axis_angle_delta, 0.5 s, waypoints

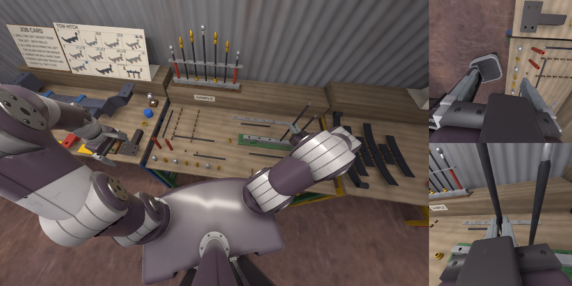R 392 -549 215, 96 -12 -23, -13 -99 -1, 11. L 332 319 362, 0 0 -100, 89 -46 0, 94. Base. Camera 5 -14 901, 48 -9 -87, -19 -98 0

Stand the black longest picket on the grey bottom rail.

right position: -0.2 0.2 -1.1; rotation: -0.82 -0.57 -0.07 0.7; gripper: 0.0
left position: 0.0 0.0 0.0; rotation: -0.93 0.36 -0.03 0.1
